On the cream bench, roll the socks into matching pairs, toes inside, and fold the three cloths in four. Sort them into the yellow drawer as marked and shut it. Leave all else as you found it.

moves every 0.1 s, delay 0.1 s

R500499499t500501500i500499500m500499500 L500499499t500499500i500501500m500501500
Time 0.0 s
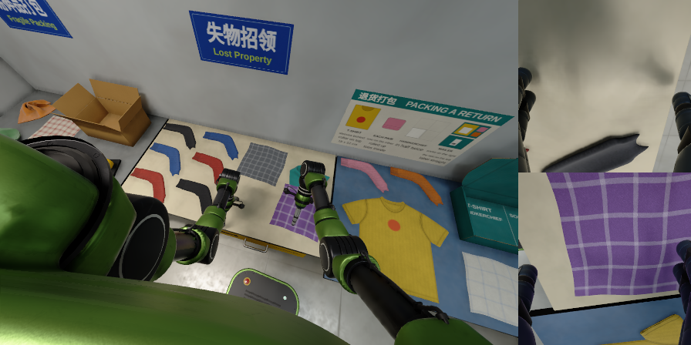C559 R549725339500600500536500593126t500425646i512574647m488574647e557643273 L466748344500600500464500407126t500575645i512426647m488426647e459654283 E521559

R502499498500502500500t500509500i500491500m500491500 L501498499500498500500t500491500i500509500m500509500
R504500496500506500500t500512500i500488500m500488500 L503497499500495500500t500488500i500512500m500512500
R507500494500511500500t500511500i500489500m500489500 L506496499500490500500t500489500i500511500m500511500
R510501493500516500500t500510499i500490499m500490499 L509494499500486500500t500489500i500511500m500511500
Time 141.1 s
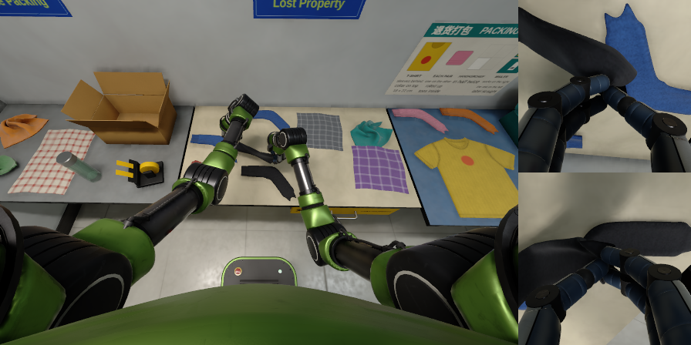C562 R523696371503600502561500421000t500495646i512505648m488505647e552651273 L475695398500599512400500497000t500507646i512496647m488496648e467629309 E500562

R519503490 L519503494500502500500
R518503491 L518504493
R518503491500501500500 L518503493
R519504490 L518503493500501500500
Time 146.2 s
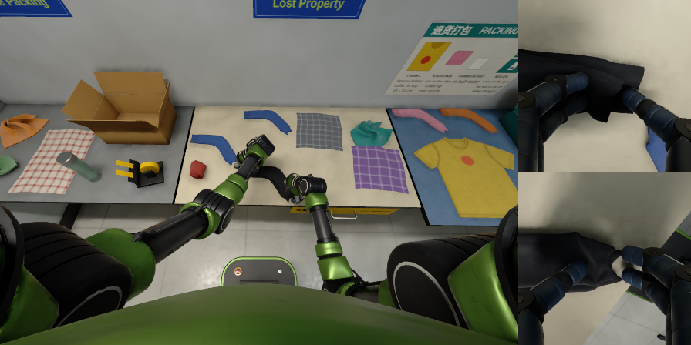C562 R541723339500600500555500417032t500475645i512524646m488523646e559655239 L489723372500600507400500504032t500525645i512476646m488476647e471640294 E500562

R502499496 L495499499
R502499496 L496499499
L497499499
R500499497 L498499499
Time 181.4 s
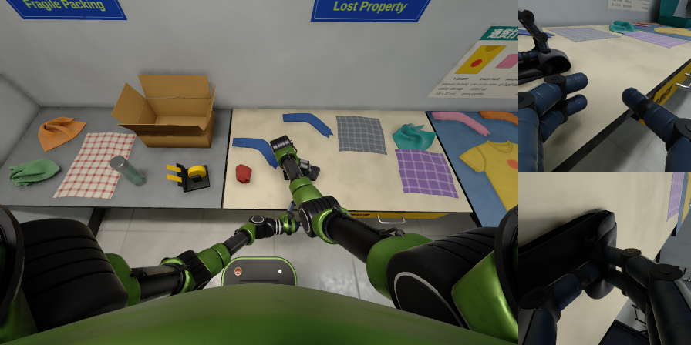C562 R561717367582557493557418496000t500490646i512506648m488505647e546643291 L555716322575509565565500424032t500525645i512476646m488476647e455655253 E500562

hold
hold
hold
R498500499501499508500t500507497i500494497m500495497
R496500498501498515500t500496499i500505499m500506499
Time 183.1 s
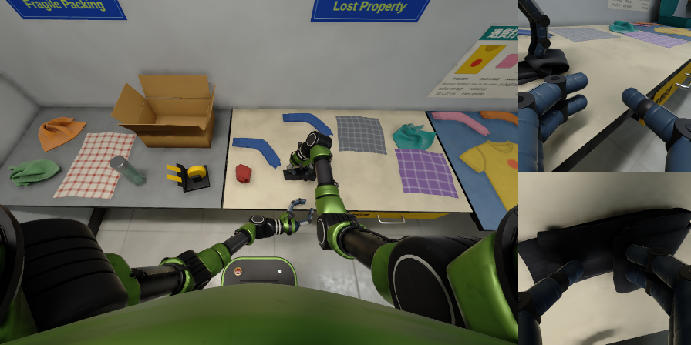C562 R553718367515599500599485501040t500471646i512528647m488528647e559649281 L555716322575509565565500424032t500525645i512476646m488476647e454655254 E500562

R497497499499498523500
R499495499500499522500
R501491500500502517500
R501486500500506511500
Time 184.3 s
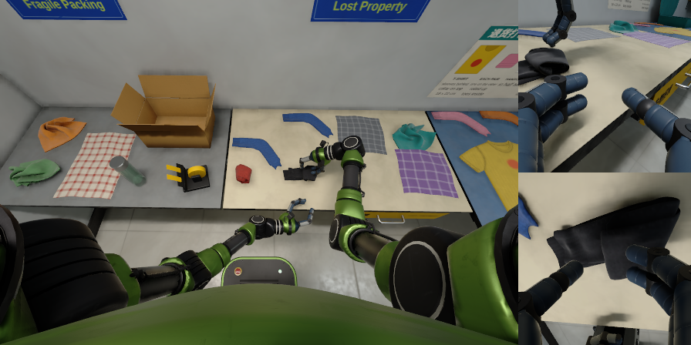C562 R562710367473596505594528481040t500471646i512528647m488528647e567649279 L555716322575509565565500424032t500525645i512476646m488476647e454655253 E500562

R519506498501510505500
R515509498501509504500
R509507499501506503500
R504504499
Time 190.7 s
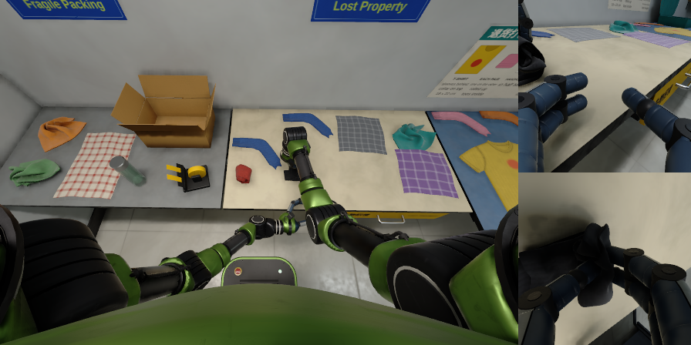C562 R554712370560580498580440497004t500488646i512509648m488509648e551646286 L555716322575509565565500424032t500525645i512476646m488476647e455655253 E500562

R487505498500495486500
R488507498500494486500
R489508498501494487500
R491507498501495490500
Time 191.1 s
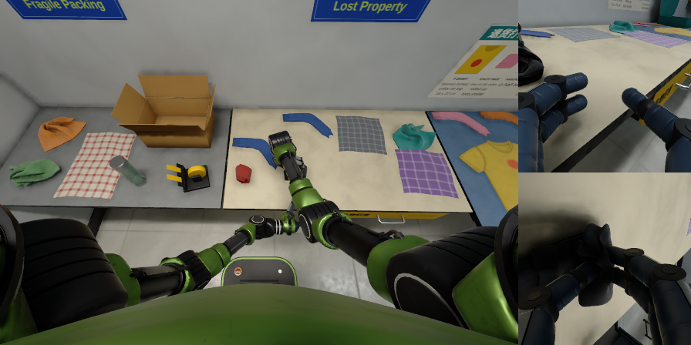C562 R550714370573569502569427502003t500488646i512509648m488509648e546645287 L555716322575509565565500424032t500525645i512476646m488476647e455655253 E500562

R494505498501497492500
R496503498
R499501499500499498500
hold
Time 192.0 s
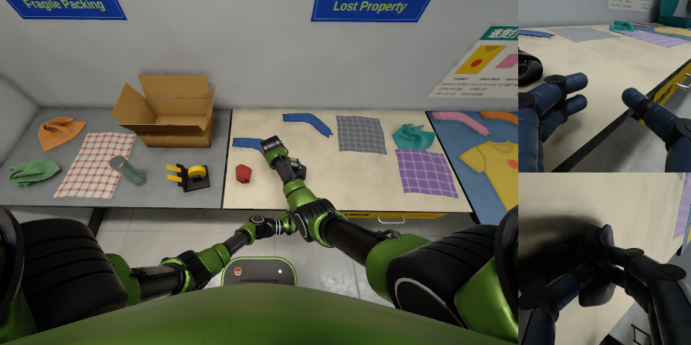C562 R548716369578563505562422504003t500488646i512509648m488509648e543644288 L555716322575509565565500424032t500525645i512476646m488476647e455655253 E500562

R498500498498500521500t500483500i500518499m500518499
R498499498498500523500t500482500i500519499m500519499
R496498499498500523500m500513500
R495498499499500523500t500495500i500506500
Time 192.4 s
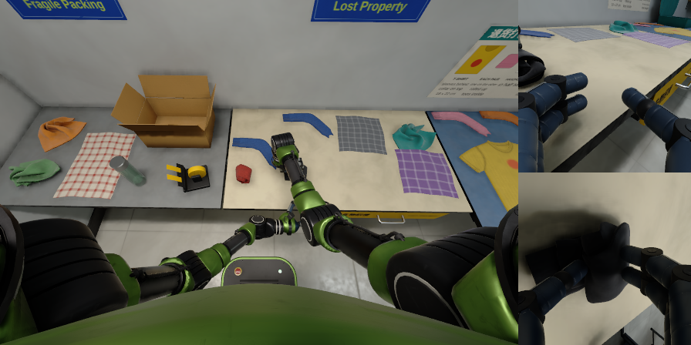C562 R547716369560580504580440506036t500473646i512525647m488526647e548646286 L555716322575509565565500424032t500525645i512476646m488476647e455655253 E500562

R494498499499500523500m500501500
R493498499499500523500
R493498499498500523500
R493498499498500523500
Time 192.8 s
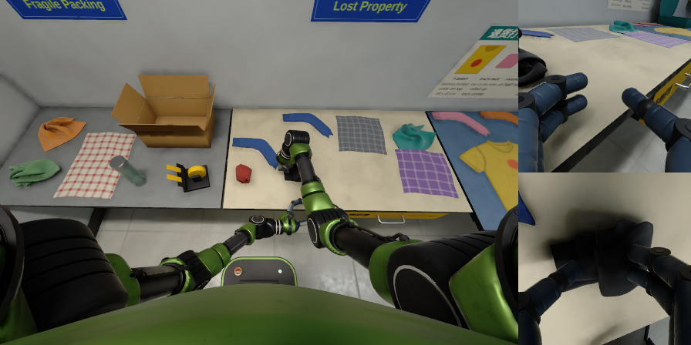C562 R544716369536593503593464506042t500470646i512529647m488529647e552647284 L555716322575509565565500424032t500525645i512476646m488476647e455655253 E500562

R493497499498500523500
R493497499498500523500
R494497499498500523500
R495497499498500522500
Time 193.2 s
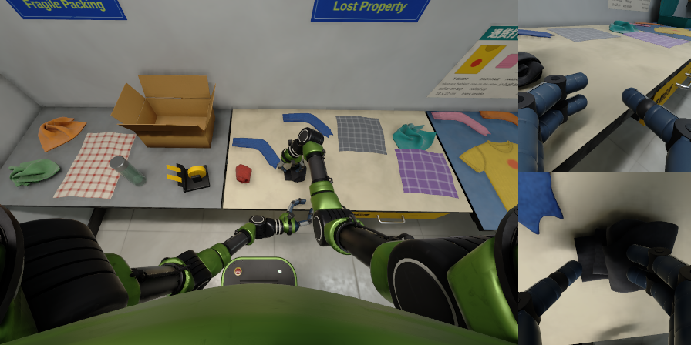C562 R541716369508600500599492507042t500470646i512529647m488529647e556647284 L555716322575509565565500424032t500525645i512476646m488476647e455655253 E500562

R496497499499500520500
R498496499499501517500
R499492500500503512500
R500488500500504508500
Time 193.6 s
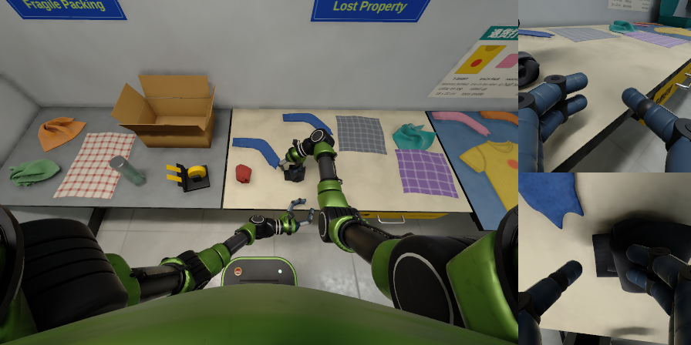C562 R539715369485599499599515506042t500470646i512529647m488529647e560647285 L555716322575509565565500424032t500525645i512476646m488476647e454655253 E500562

R504486500500505505500
R509486500499506504500
R516488499499506504500
R522491499500506504500
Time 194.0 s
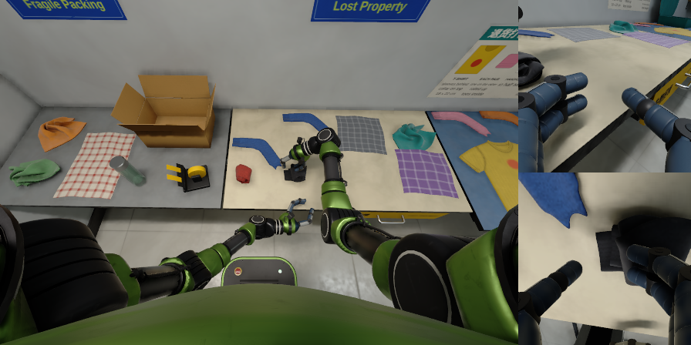C562 R541710369478598500598522500042t500470646i512529647m488529647e562647284 L555716322575509565565500424032t500525645i512476646m488476647e455655253 E500562

R526494499500506503500
R527497499500506503500
R526500498500506504500
R523503498501506504500
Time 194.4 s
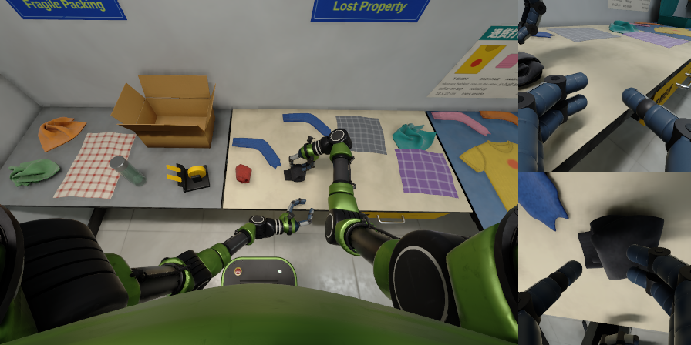C562 R550708369474596502596526493042t500470646i512529647m488529647e565648283 L555716322575509565565500424032t500525645i512476646m488476647e454655253 E500562

R519507499501507503500
R514510500501506503500
R509508499500504502500
hold
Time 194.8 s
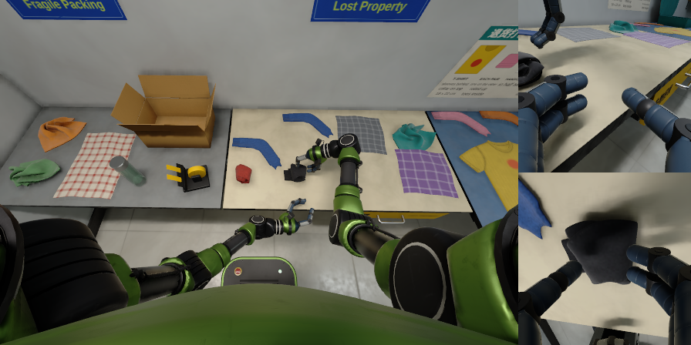C562 R557711369469595504594531486042t500470646i512529647m488529647e567648282 L555716322575509565565500424032t500525645i512476646m488476647e454655254 E500562

hold
hold
R500504498500502501500
R501509497501505501500
R502513496501506502500
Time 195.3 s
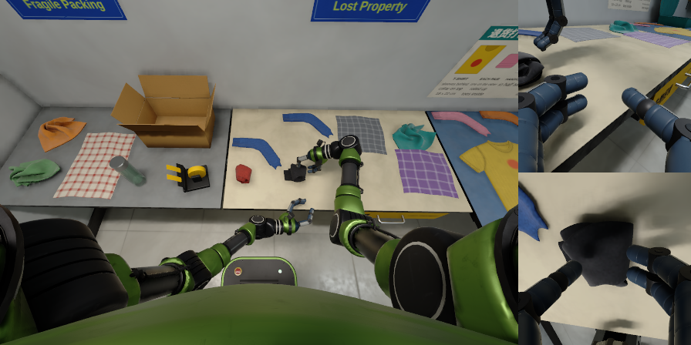C562 R557712369469595505594532485042t500470646i512529647m488529647e568648282 L555716322575509565565500424032t500525645i512476646m488476647e454655253 E500562

R502513496501506502500
R501513496500505502500
R500513497
R499514498
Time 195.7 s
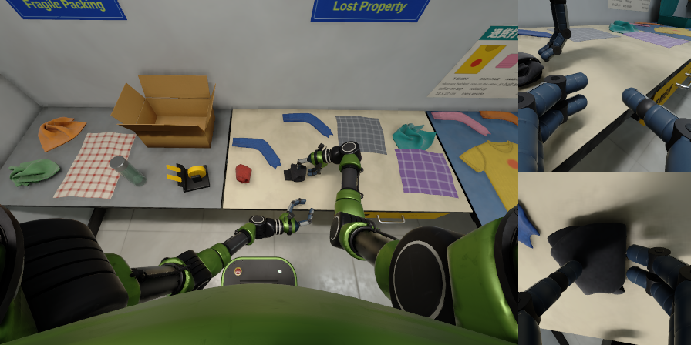C562 R558717368467594508591534478042t500470646i512529647m488529647e568649280 L555716322575509565565500424032t500525645i512476646m488476647e454655254 E500562

R499513499
R499509499
hold
Rt500501500
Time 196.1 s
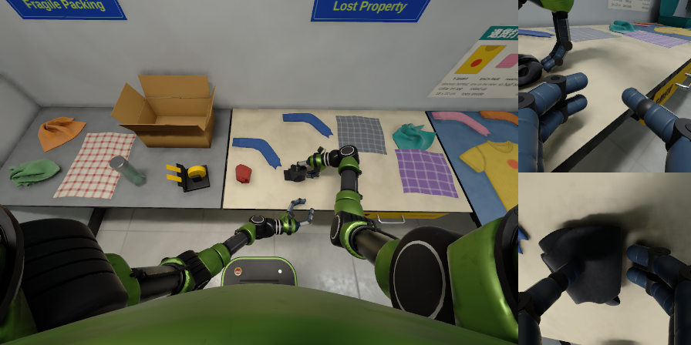C562 R558722368466594508591535477042t500470646i512529647m488529647e569648281 L555716322575509565565500424032t500525645i512476646m488476647e454655253 E500562

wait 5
R498498499t500506500i500495500m500495500
R497498499
R496497499t500506500i500494500m500495500
R496497499t500506500i500494500m500495500
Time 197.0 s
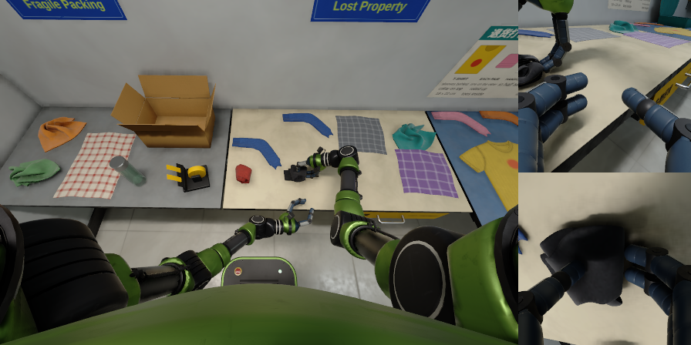C562 R558721368467594508591534477035t500474646i512526647m488526647e568648281 L555716322575509565565500424032t500525645i512476646m488476647e454655254 E500562

R496497500500499500500t500506500i500494500m500495500
R496497500t500506500i500494500m500495500
R496496500500498498500t500506500i500494500m500495500
R495496500500498496500t500506500i500494500m500494500
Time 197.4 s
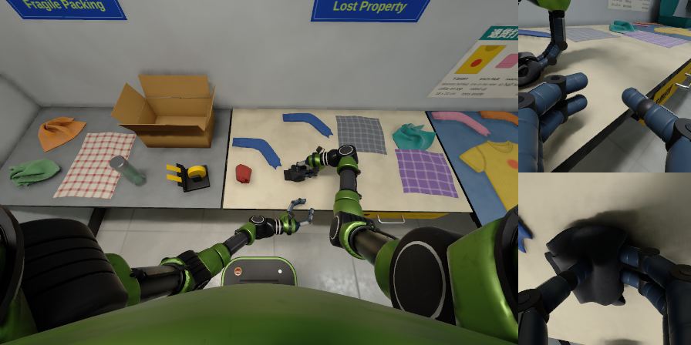C562 R556721368466594508591534478023t500480646i512519647m488520647e568648281 L555716322575509565565500424032t500525645i512476646m488476647e454655254 E500562

R495496500499499495500t500506500i500494500m500494500
R495495500499499495500t500507500i500494500m500494500
R495496500499499494500t500507499i500494499m500494499
R495496500499499494500t500507499i500493499m500494499
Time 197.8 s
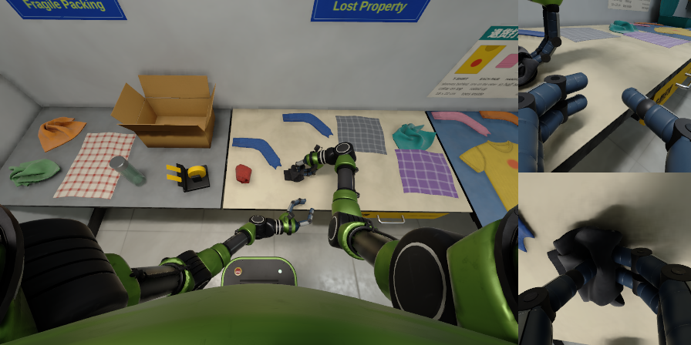C562 R555719368471596506593529479011t500486646i512514647m488515647e567649280 L555716322575509565565500424032t500525645i512476646m488476647e454655254 E500562

R496497500499499494500t500508499i500493499m500493499
R496496500499499495500t500502499
R497496500499498495500i500492499m500493499
R498497500499498494500t500507497i500495498m500496498
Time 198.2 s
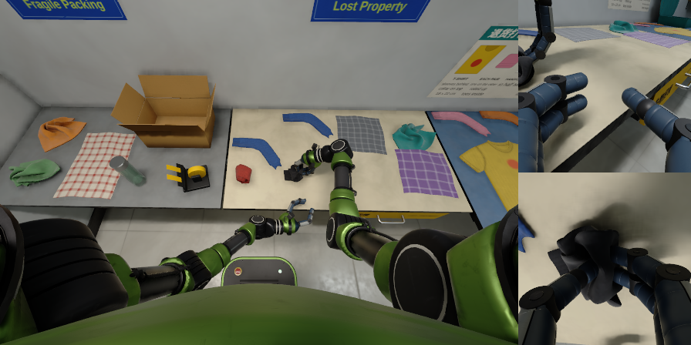C562 R554718369478597505595523480007t500488647i512511648m488513648e565649280 L555716322575509565565500424032t500525645i512476646m488476647e454655253 E500562

R499497500499499494500t500511496i500494497m500494497
R499497500499499495500t500513495i500493496m500493496
R499498499m500493497
R499499499500499498500t500511496
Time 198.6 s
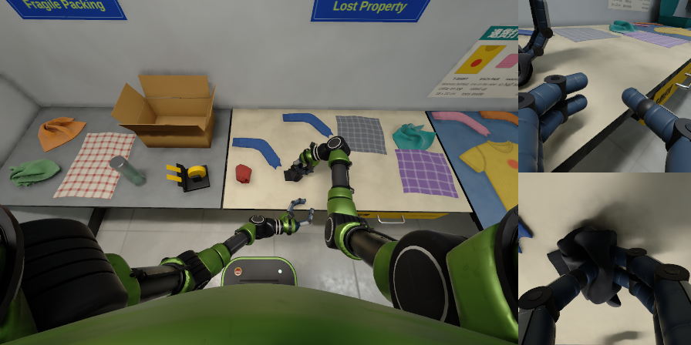C562 R554718369484599503597516481006t500488647i512511648m488512647e564649280 L555716322575509565565500424032t500525645i512476646m488476647e454655253 E500562

R499499499500500499500
Rm500492497
hold
R500499499
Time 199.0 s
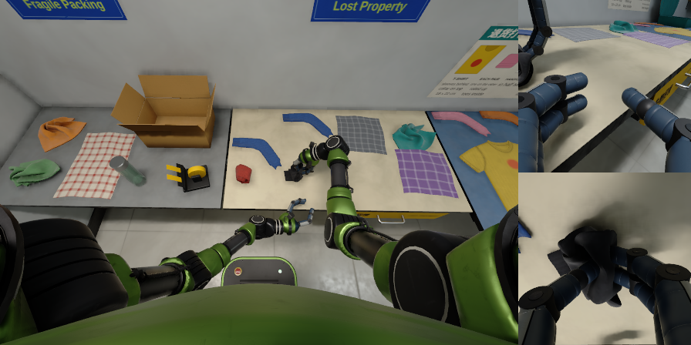C562 R554717369486599502597514482006t500489646i512511648m488513647e564649281 L555716322575509565565500424032t500525645i512476646m488476647e454655253 E500562

R502499498
R505499496
R509498494
R512498493
R514497493
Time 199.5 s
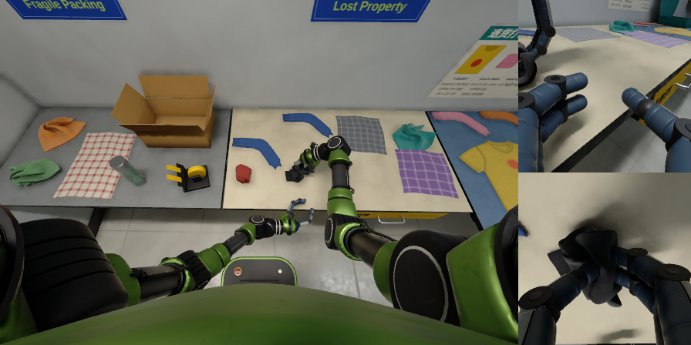C562 R555717368486599502597514482006t500489646i512511648m488513647e564649280 L555716322575509565565500424032t500525645i512476646m488476647e454655253 E500562

R514498492
R515498492
R514498492
R514497492500499500500
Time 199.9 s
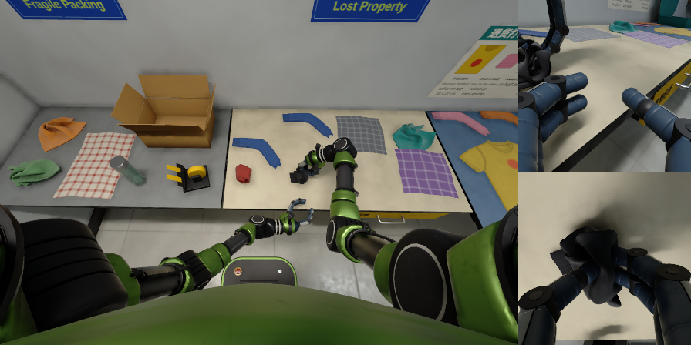C562 R560717366486599503597515482006t500489646i512511648m488513647e566650278 L555716322575509565565500424032t500525645i512476646m488476647e454655254 E500562

R514497492
R514497492
R514497492500500499500
R513497493499500498500
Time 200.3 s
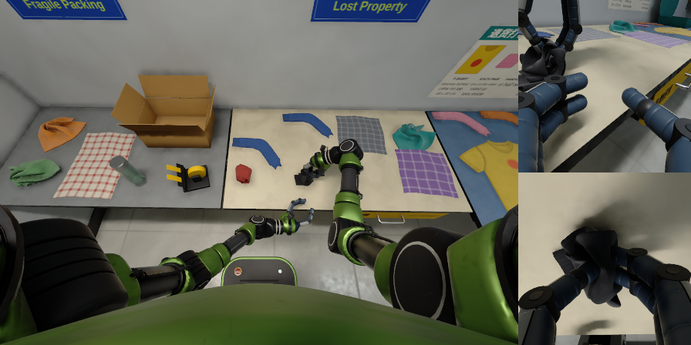C562 R566716363485599503597515483006t500489646i512511648m488513647e567650277 L555716322575509565565500424032t500525645i512476646m488476647e454655254 E500562

R510496494499500496500
R504494496498499491500
R498493497498499487500
R494493499498499484500
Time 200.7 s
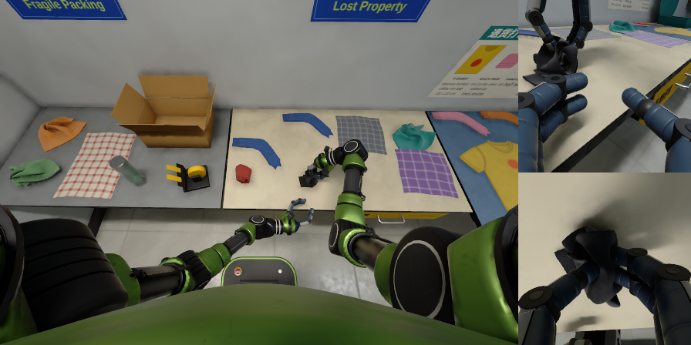C562 R569715361490599501598510483006t500489646i512511648m488513647e567650275 L555716322575509565565500424032t500525645i512476646m488476647e454655254 E500562

R492494499498499483500
R491494500497498483500
R490494501497498484500
R489494501498498484500
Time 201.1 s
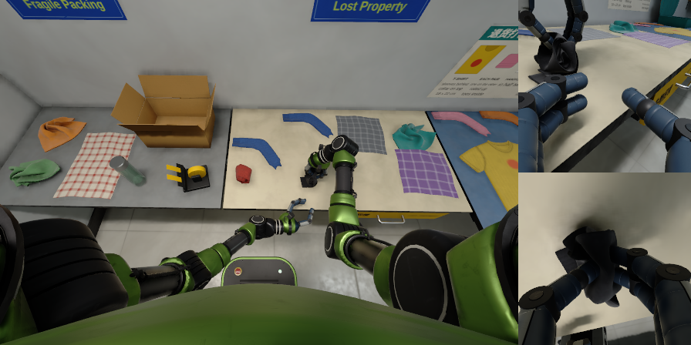C562 R568713361510599498598490484006t500489646i512511648m488513647e563651274 L555716322575509565565500424032t500525645i512476646m488476647e454655254 E500562

R488495500498498484500
R488496500498498483500
R488497500498498483500
R487498500498498483500
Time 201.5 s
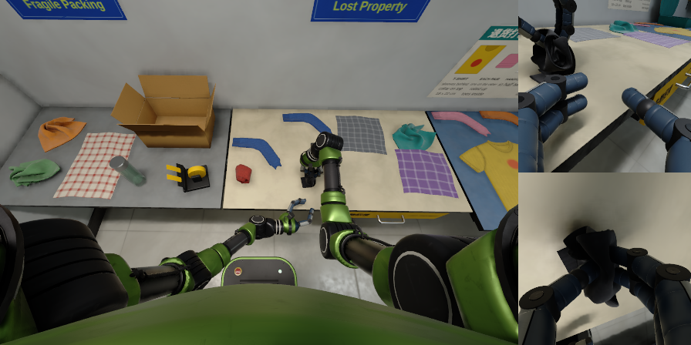C562 R565712361529596496595470487005t500490646i512511648m488513648e560651275 L555716322575509565565500424032t500525645i512476646m488476647e454655254 E500562

R486499500498497484500
R485500500499497484500
R485500500499497484500
R485501500499498483500
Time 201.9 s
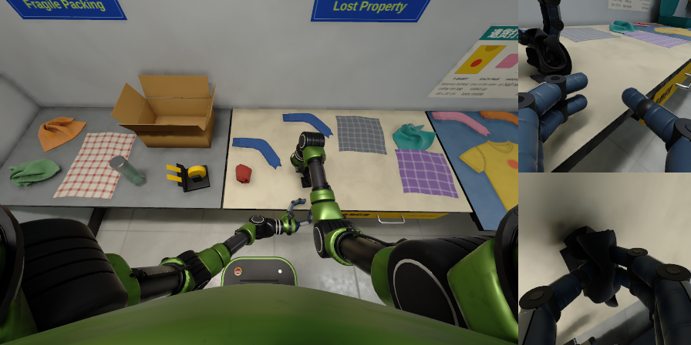C562 R561711362548588495587452491005t500490646i512511648m488513648e556650277 L555716322575509565565500424032t500525645i512476646m488476647e455655253 E500562

R485502500499498483500
R485504499499497484500
R486505499499497484500
R487506499499497484500
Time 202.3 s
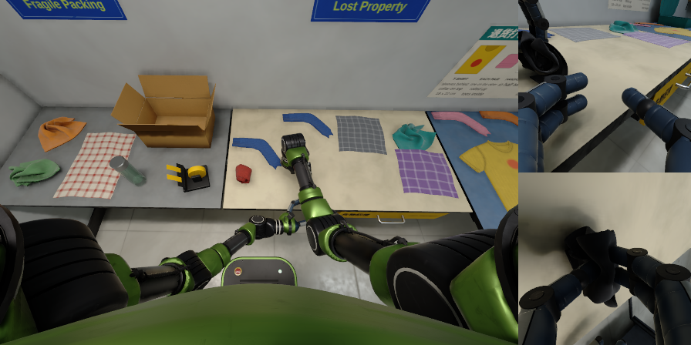C562 R556712362565576495576435494005t500490646i512511648m488513648e551649280 L555716322575509565565500424032t500525645i512476646m488476647e455655253 E500562

R488508499500498484500
R490508498500498486500
R492506498500498490500
R495504498500499494500
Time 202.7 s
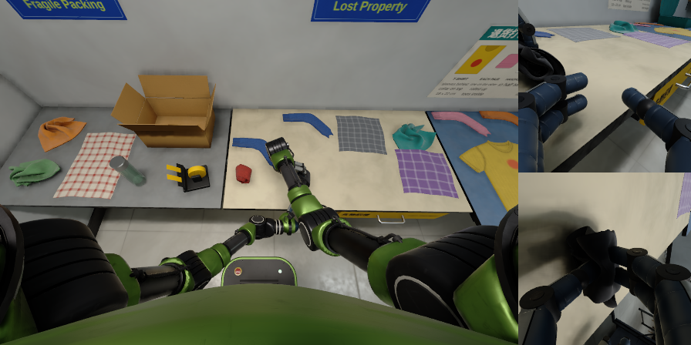C562 R552714362578562496562421497005t500490646i512511648m488513648e546647283 L555716322575509565565500424032t500525645i512476646m488476647e455655253 E500562

R498501499
hold
hold
hold
hold
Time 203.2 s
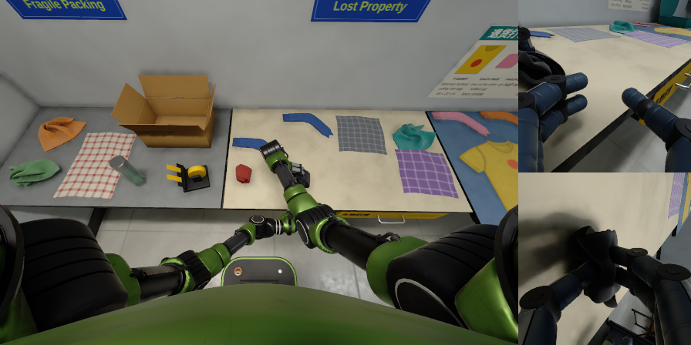C562 R551715362582558497558418498005t500490646i512511648m488513648e544646285 L555716322575509565565500424032t500525645i512476646m488476647e455655253 E500562

hold
R500500499
hold
R501500499
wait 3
R500499498500500507500i500492497m500492497
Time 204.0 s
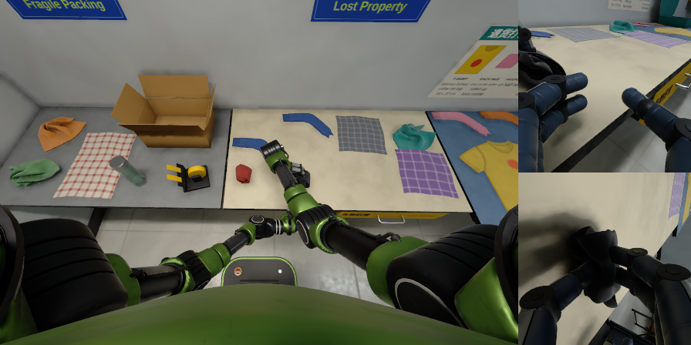C562 R551716362582558497558418498005t500490646i512511648m488513648e544646285 L555716322575509565565500424032t500525645i512476646m488476647e455655253 E500562

R501499498500500515500t500502498i500498498m500498498
R500499498500500521500t500488499i500510499m500509499
R499499499501500522500t500479500i500518499m500516499
R497499499501500522500t500479499i500519499m500517499
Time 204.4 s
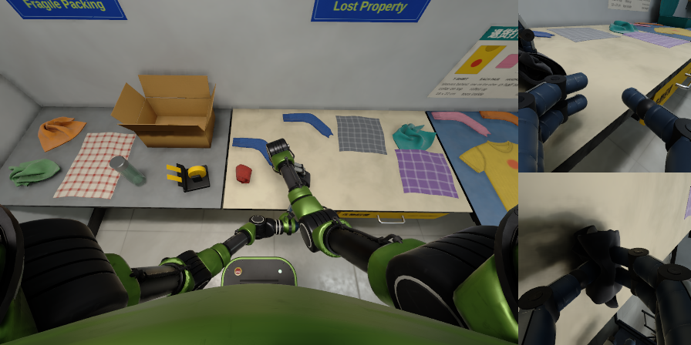C562 R551716362573569497569427498009t500488646i512513647m488515647e548648281 L555716322575509565565500424032t500525645i512476646m488476647e455655253 E500562

R496499499501500522500t500486500i500513500m500512500
R495499500501500522500t500495500i500506500m500505500
R495499500501500522500
R495500499501500522500
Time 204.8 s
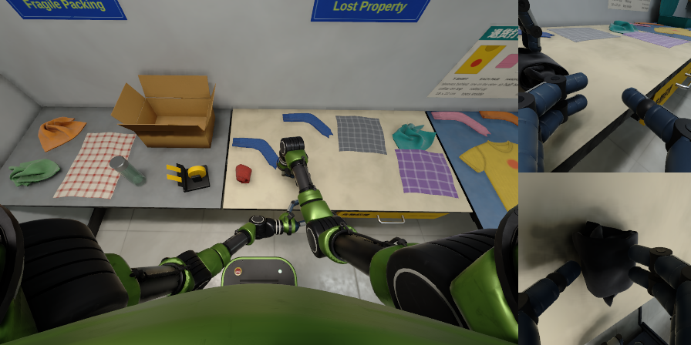C562 R549716362551586498586449497045t500468645i512530647m488530647e552650278 L555716322575509565565500424032t500525645i512476646m488476647e455655254 E500562

R495499499500500522500
R495499499500500522500
R495498499501500522500
R496498499501500522500
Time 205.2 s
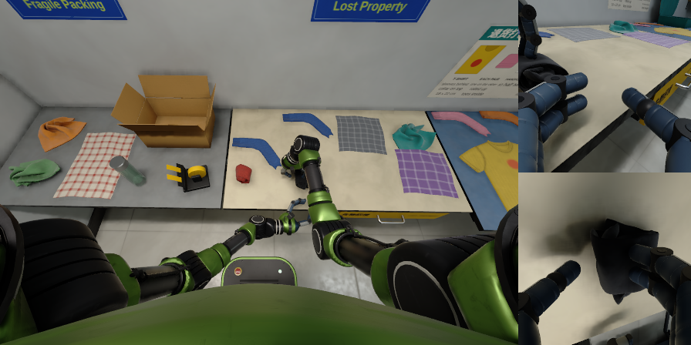C562 R547716362527596499596473497045t500468646i512531647m488531647e556651276 L555716322575509565565500424032t500525645i512476646m488476647e455655254 E500562

R497496499501500521500
R497492500501502515500
R497487501500505508500
R499482502500508503500
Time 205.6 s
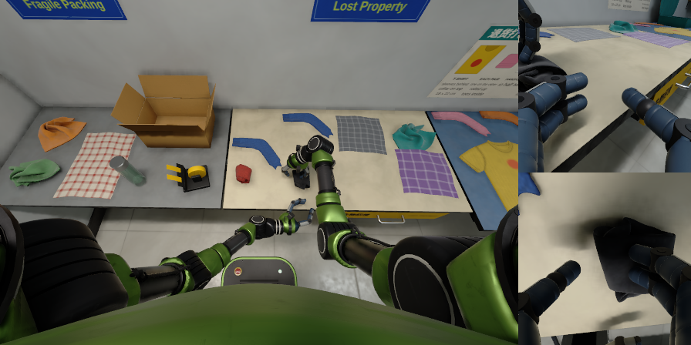C562 R545715362502600500600498496045t500468646i512531647m488531647e559651275 L555716322575509565565500424032t500525645i512476646m488476647e454655254 E500562

R501477502500511501500
R505474502500513500500
R509473503500514500500
R512474503500515500500
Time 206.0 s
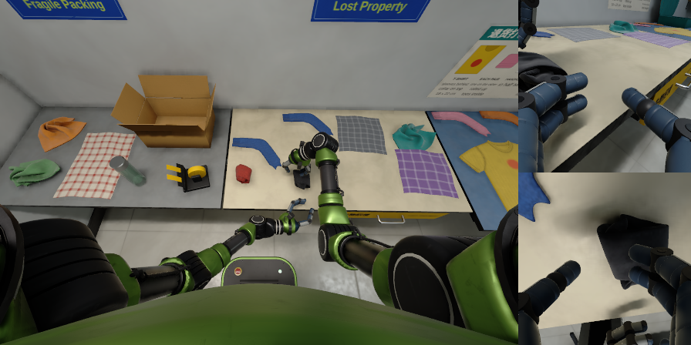C562 R546708363500600500599500484045t500468646i512531647m488531647e559651274 L555716322575509565565500424032t500525645i512476646m488476647e455655253 E500562

R513478502500514500500
R509485501
R504493500500504500500
hold
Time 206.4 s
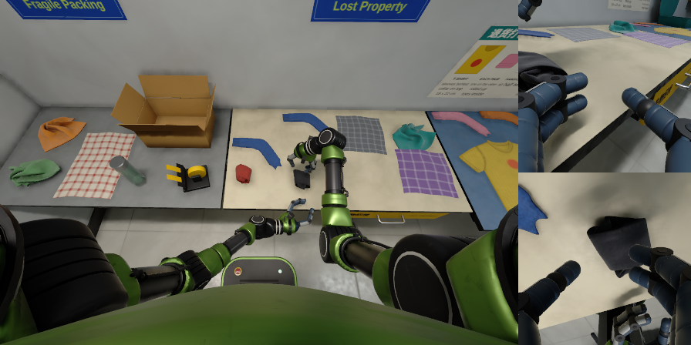C562 R550700364499600500595501468045t500468646i512531647m488531647e560652272 L555716322575509565565500424032t500525645i512476646m488476647e454655254 E500562

R500499499
hold
hold
R500499499500501499500t500505500i500496500m500496500 L498498500501502503500t500497500i500504500m500503500
R502498498500502499500i500490500m500490500 L495496502503504506500t500498500i500502500m500502500
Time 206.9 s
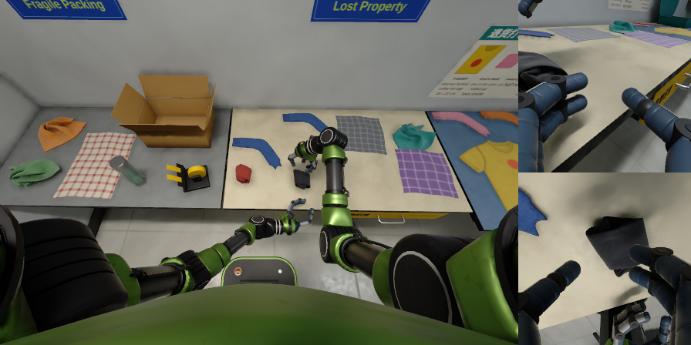C562 R550700364499600500595501467045t500468646i512531647m488531647e560652272 L555716322575509565565500424032t500525645i512476646m488476647e454655254 E500562

R503497498500503499500t500506500i500495500m500495500 L491493505505507510500t500498500i500503500m500503500
R504496497501504500500t500506500i500495500m500495500 L489491507507509514500t500498500
R505495497501505500500t500506500i500496500m500496500 L487490508508509516500t500493499i500505499m500505499
R506495497501505500500t500503499i500496499m500496499 L486491508508510517500t500499500i500501500m500501500
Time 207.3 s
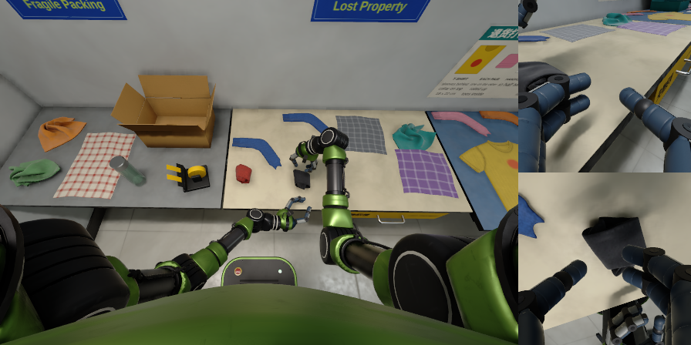C562 R551699363500600500593500464031t500475646i512524647m488524647e560652272 L552714324579515559557513419026t500522645i512479646m488479646e452655251 E500562

R506495497501505499500t500502500i500497500m500498500 L487490509508510517500t500495499i500504499m500504499
R506496497501505499500m500499500 L487491509508510517500t500502501i500498501m500498501
R505496497501505499500 L487491509508510517500
R505496497500505500500 L487491508508510517500t500503501
